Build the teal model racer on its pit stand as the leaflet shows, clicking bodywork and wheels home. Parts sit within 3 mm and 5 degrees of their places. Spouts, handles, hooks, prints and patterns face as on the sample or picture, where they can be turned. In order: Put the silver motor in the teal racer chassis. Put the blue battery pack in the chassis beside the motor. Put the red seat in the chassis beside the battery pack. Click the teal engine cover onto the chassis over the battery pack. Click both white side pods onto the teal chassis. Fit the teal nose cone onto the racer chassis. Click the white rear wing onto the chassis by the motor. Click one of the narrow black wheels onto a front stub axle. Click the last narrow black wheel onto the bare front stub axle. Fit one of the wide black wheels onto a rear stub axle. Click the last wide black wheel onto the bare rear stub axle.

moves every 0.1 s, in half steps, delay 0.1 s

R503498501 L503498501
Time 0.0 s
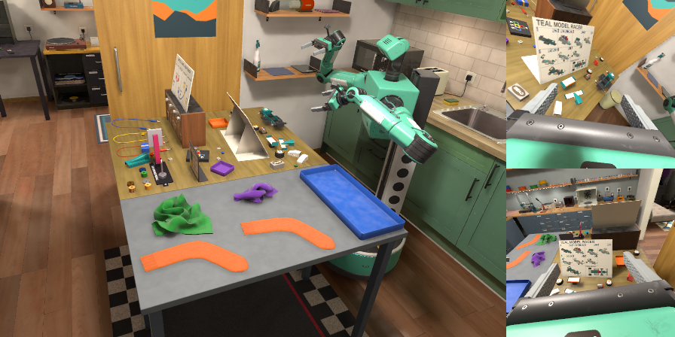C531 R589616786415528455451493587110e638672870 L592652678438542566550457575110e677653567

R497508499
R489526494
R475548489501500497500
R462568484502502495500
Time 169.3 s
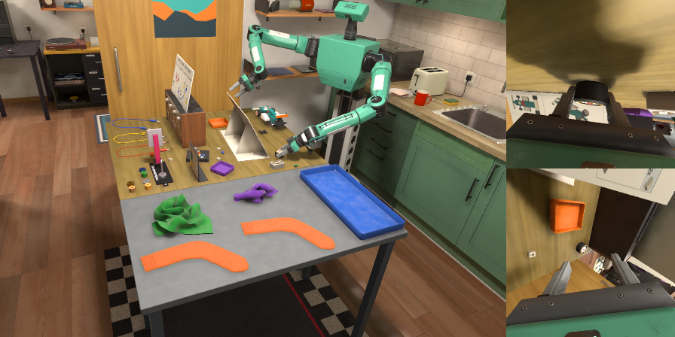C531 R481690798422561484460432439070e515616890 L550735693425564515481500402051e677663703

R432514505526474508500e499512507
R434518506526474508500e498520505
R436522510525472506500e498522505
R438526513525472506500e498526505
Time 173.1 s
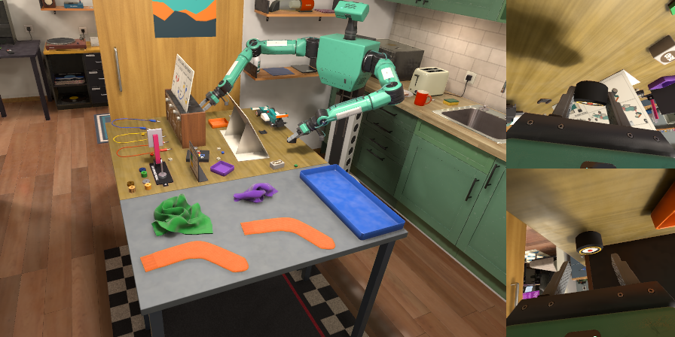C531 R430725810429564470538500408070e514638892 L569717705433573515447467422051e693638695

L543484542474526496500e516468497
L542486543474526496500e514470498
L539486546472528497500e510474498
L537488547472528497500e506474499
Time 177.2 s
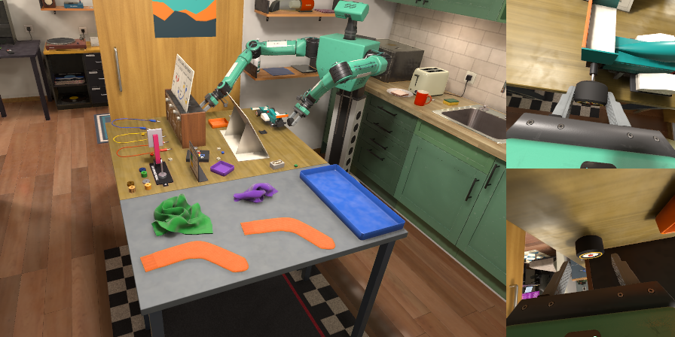C531 R428728809429564470538500408070e514641888 L577729785441577477462499592051e628628728

R489524494
R494518496 L503498501
R497510497
hold
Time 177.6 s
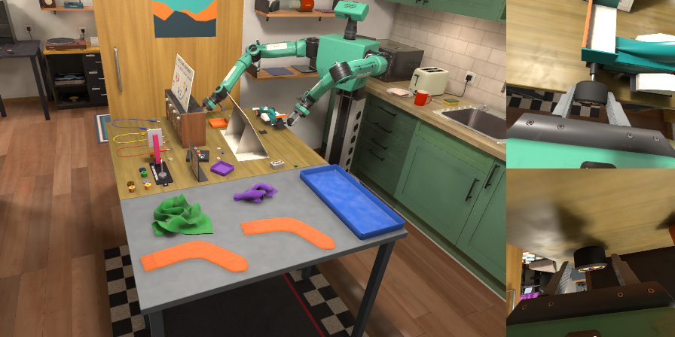C531 R425735808429564470538499408070e514646882 L577729785441577477462499592051e628628728

R502498499
hold
R504498500500500500489
R503498501
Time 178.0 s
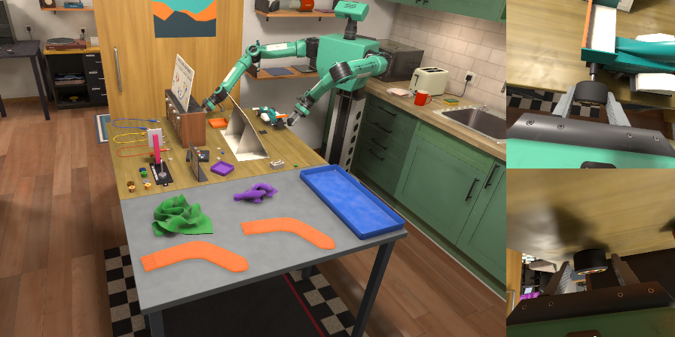C531 R424735808429564470538500408070e514646882 L577729785441577477462499592051e628628728

hold
hold
R504496500500500500460
R504496500500500500460
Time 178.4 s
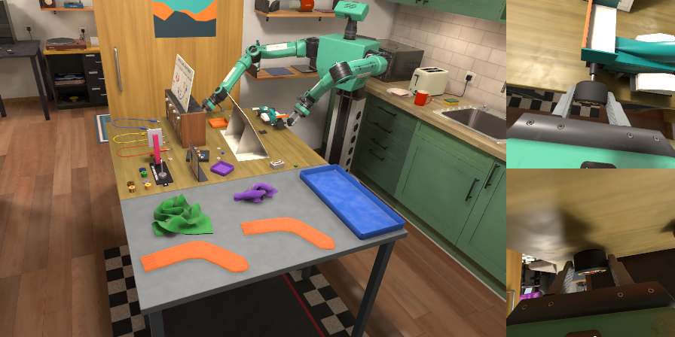C531 R424735808429564470538499408052e514646882 L577729785441577477462499592051e628628728

R503496501501500502490
R503496501501500502490
R504496500500500500490
R504496500
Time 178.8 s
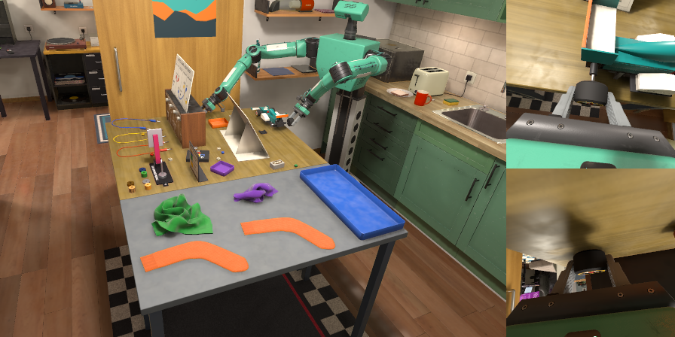C531 R424735808429564471538500408051e514646882 L577729785441577477462499592051e628628728

hold
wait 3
R505478502
R512456503501500497500
R535442510504500489500
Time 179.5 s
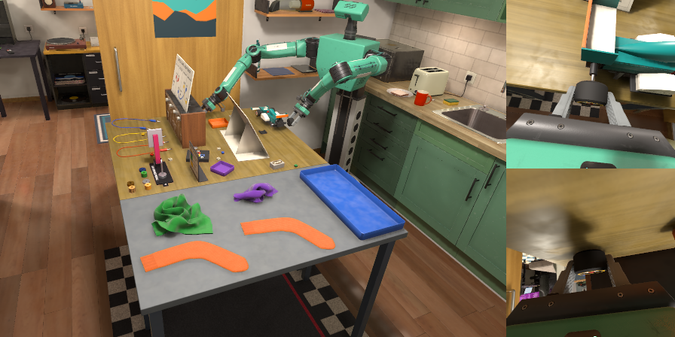C531 R425733808429564470538500408051e514643884 L576729785441577477462499592051e628628728

R562440520508502483500e498446547
R588444524512502474500e500450553
R602454521514500467500
R611462517516498462500
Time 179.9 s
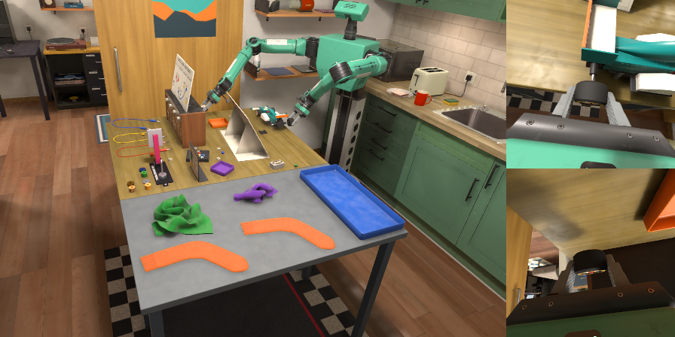C531 R436722811437573475537500407051e514634893 L577729785441577477462499592051e628628728

R615470511516500462500
R618476503516500464500
R621480495516500464500
R621484486516500462500e498478481
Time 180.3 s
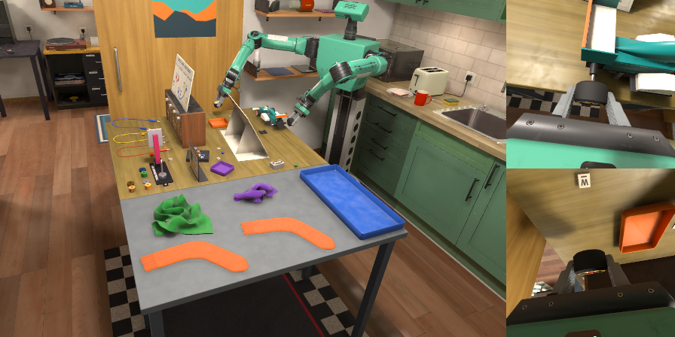C531 R460716814459589483538500407051e515626901 L577729785441577477462499592051e628628728

R620488478516500462500
R618494470516500464500
R617498462515500465500
R613502453514500463500
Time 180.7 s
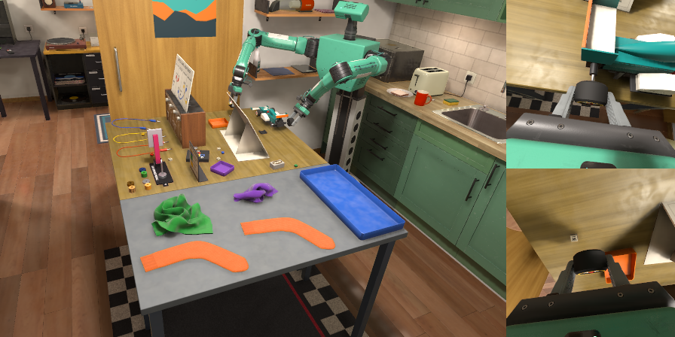C531 R488714809487599495538501408051e514623894 L577729785441577477462499592051e628628728

R607504446516500462500
R602508440516500464500e496512405
R597512433515500465500e501516401
R590516428515500465500
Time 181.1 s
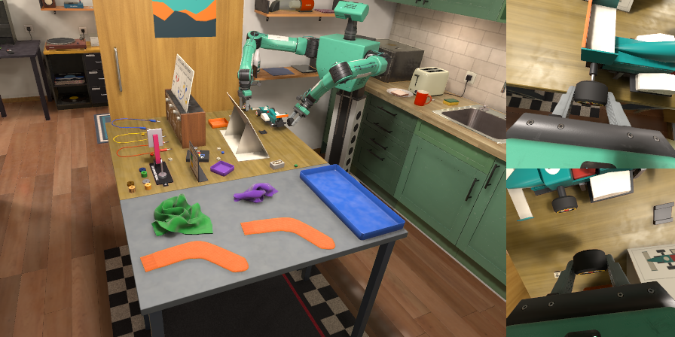C531 R510715797514599507538501408051e513625876 L577729785441577477462499592051e628628728

R582520425515500465500
R579526422515500465500
R573530420513500466500
R571534425514500467500
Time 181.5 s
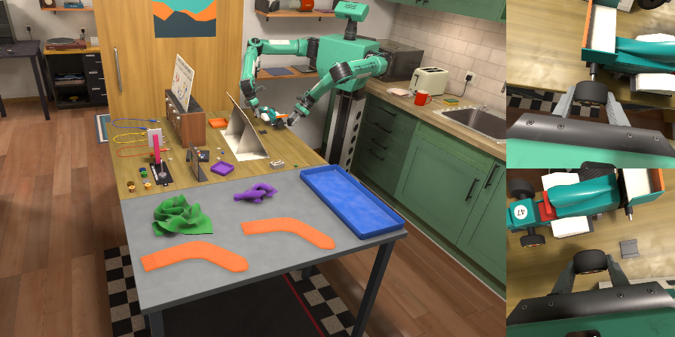C531 R525719782536592516539501408051e516632859 L577729785441577477462499592051e628628728

R566536437513502470500e543564401
R554534460509502476500
R540528482506500484500
R522516496
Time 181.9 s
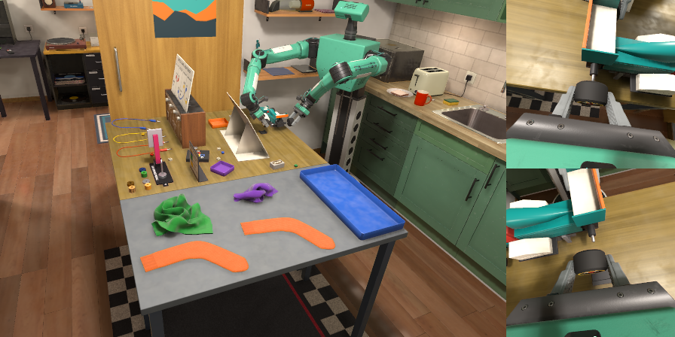C531 R539728768557578525538501408051e524647838 L577729785441577477462499592051e628628728

R509504500
hold
hold
R503498501500500500500
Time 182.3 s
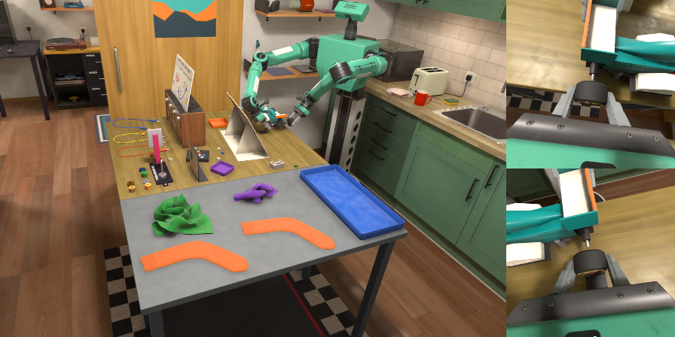C531 R541730768558577525539501408051e525648838 L577729785441577477462499592051e628628728

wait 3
R502498504
hold
R503498501
hold
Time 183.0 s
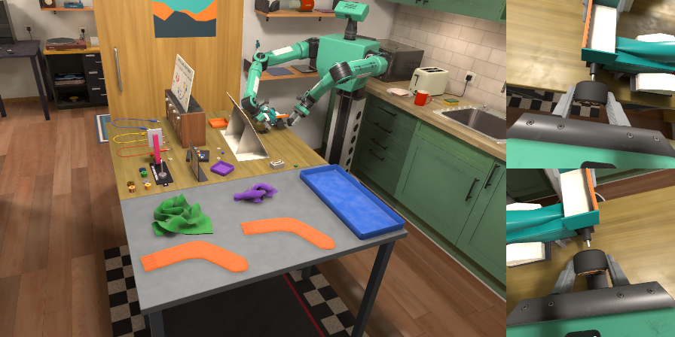C531 R541730768559577525539501408051e524648838 L577729785441577477462499592051e628628728

R506496499500498500500
R509494500498496501500
R512492501497496499500 L503498501498498501500
R512494501 L500500500498496501500
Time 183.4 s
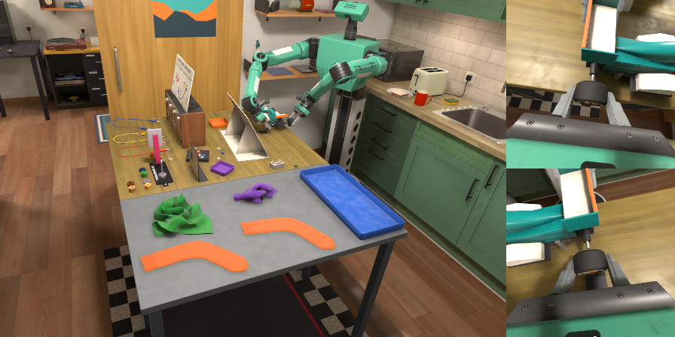C531 R541729768558577526540500408051e524647838 L577729785441577476462499592051e628628728

R511498504 L497500499499496503500
R511498506 L494500496
R513498505 L491498495
R513498505 L489498494
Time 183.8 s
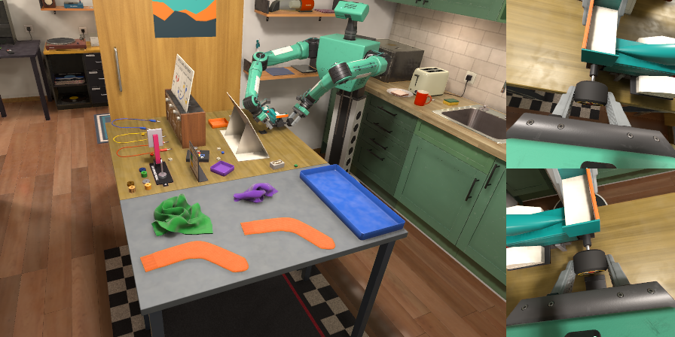C531 R543729769558577526541500409051e524647839 L576729785441576475460499592051e627629729

R511498504 L491498495
hold
hold
hold
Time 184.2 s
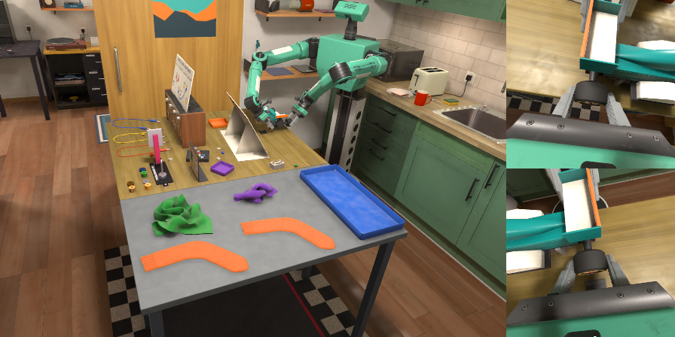C531 R545729769558577526541500409051e524647840 L573729784441576475460499592051e627628729

hold
R510496502 L497498497
R516496506 L491496495
R519496507 L489496494
R519496509 L486496493500500500500
R524498509 L481496491
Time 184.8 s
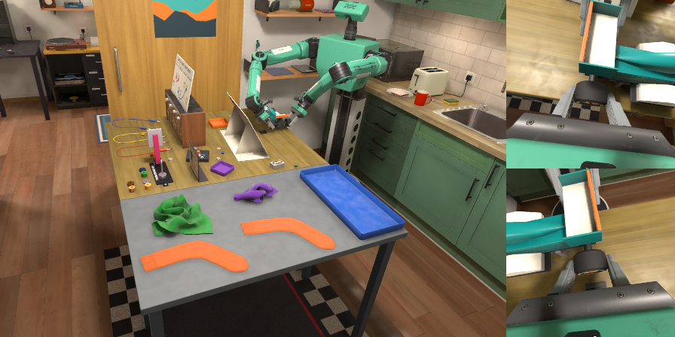C531 R546729770558578525540500409051e523646841 L572729783441577475460499592051e627628729

R527498510 L477496488
R528500509503498497500
hold
hold
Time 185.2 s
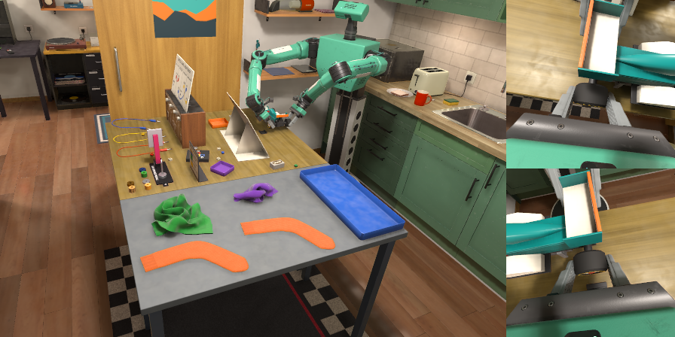C531 R546728770557579525541500409052e522646842 L572729783443578475460500592051e627627729

hold
R517500503501500497500 L490496493497500503500
R509498500500500500500 L497498497498500501500
R505498502 L500498500
R504498500500500500510 L500500500500500500510
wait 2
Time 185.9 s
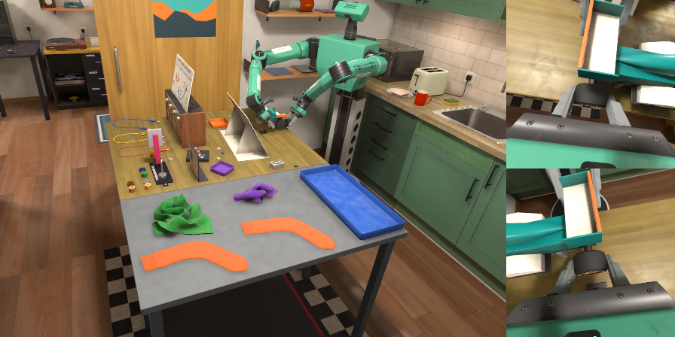C531 R546728770557579525541500409060e522646842 L572730783443578475460500592053e627627729

L503498503
R500498500 L506496504
R489492494 L521488508
R475484489 L538480516
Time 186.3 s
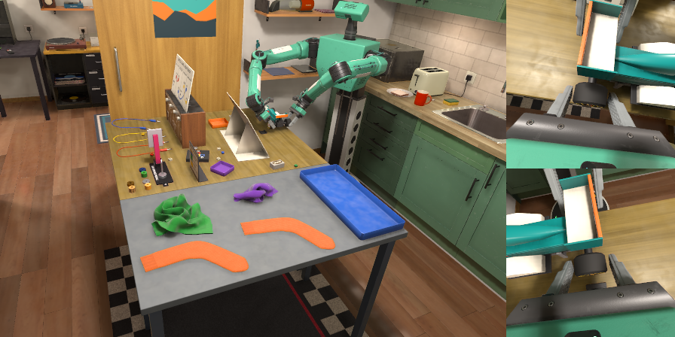C531 R546728770557579525541500409061e522646841 L572729783443579475460500592061e627627729

R461474483 L550468523
R456468481e512490468 L553456524
R467460486 L537438518499502503500
R487450495502502499500 L518426510
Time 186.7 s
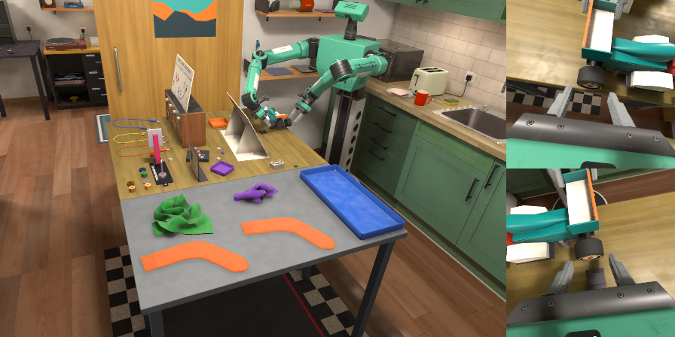C531 R538724767557578525541500409061e524644838 L581723787443578475460500592061e628624728

R503438507503502497500 L507430506499502503500
R512430512501502497500 L504444505499502503500
R514440511501502497500 L502468504
R510454508
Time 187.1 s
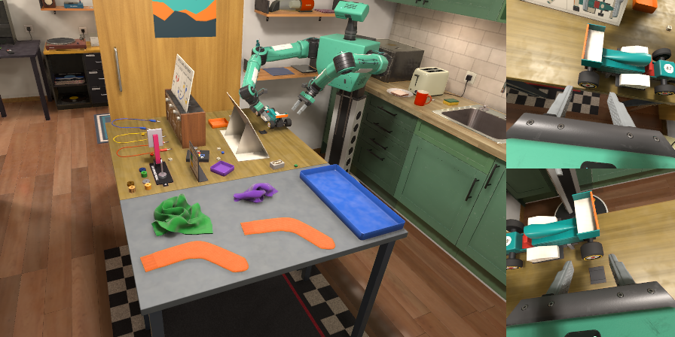C531 R537712767558577525539500408061e522638841 L583709789441577476462500592061e631614728

R506476504 L502500499
hold
hold
L503498501
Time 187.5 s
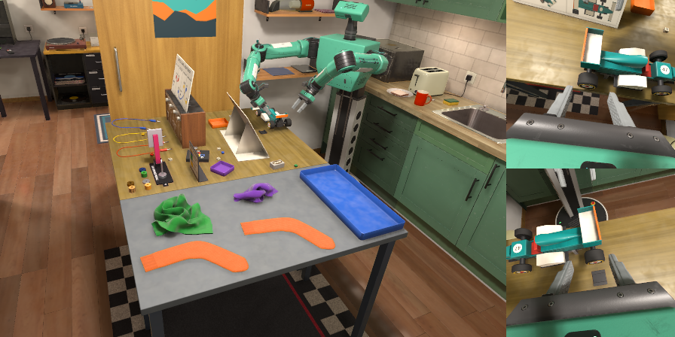C531 R538706768559577525539500408061e521635843 L583708789441577476462500592061e631613728

hold
hold
hold
hold
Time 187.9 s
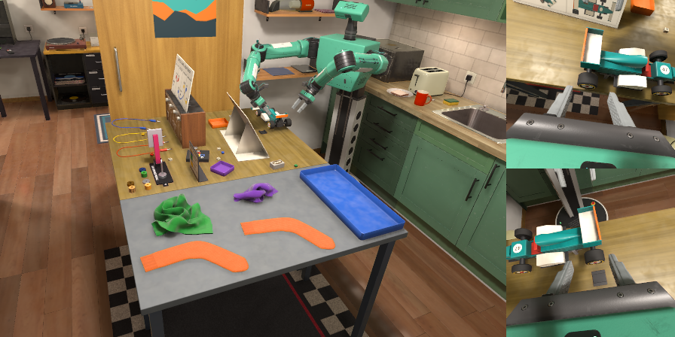C531 R538706768559577525539500408061e521635843 L583708789441577476462500592061e631613728

hold
hold
hold
hold
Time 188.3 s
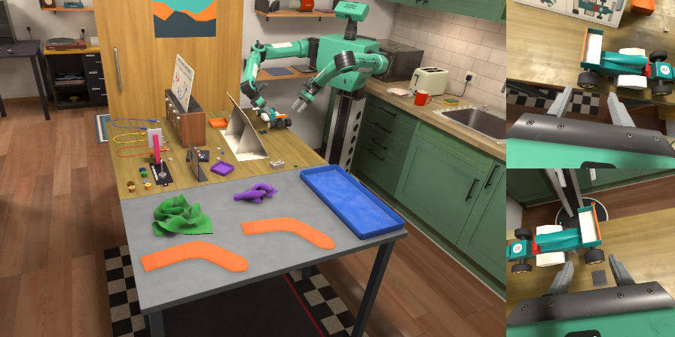C531 R538706768559577525539500408061e521635843 L583708789441577476462500592061e631613728

done
